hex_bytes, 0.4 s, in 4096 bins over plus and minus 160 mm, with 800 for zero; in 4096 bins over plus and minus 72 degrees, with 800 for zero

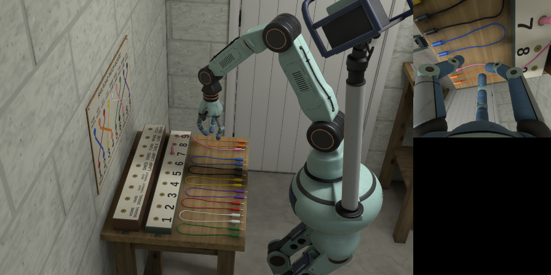R 33 1128 1646, 1 100 -4, -65 4 76, 34, tips 0 -45 147, 13 7 146, -13 8 147. Base. Camera 1239, 1 57 82, 100 -2 0

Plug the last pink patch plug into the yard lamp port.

4F262E8767DF7F249DC1C800800800800800800800800800800800800
